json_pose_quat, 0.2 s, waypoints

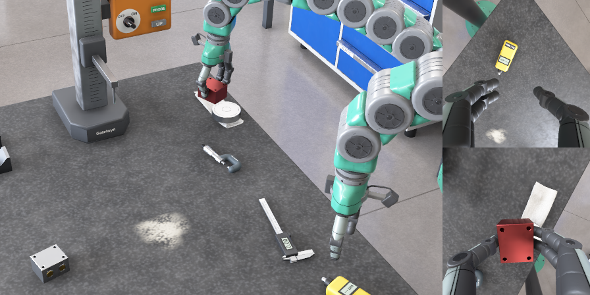R 753 -421 92, 6 -4 -100, -62 -79 -1, 44, tips 0 -31 145, 12 30 147, -12 30 147. L 519 255 201, 0 1 -100, 36 93 0, 56, tips 0 37 146, 12 -36 147, -12 -36 147. Camera 776 1209 1115, -3 -80 -60, -100 1 4
{"right": {"position": [0.753, -0.421, 0.092], "rotation": [0.008, 0.944, -0.328, 0.035], "gripper": 0.044, "thumb": [0.000, -0.031, 0.145], "index": [0.012, 0.030, 0.147], "middle": [-0.012, 0.030, 0.147]}, "left": {"position": [0.519, 0.255, 0.201], "rotation": [0.001, -0.184, -0.983, -0.003], "gripper": 0.056, "thumb": [0.000, 0.037, 0.146], "index": [0.012, -0.036, 0.147], "middle": [-0.012, -0.036, 0.147]}}

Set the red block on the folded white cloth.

{"right": {"position": [0.753, -0.462, 0.090], "rotation": [0.016, 0.905, -0.424, 0.032], "gripper": 0.030, "thumb": [0.000, -0.006, 0.137], "index": [0.012, 0.010, 0.141], "middle": [-0.012, 0.010, 0.141]}, "left": {"position": [0.519, 0.256, 0.201], "rotation": [-0.003, -0.189, -0.982, -0.004], "index": [0.012, -0.037, 0.146]}}
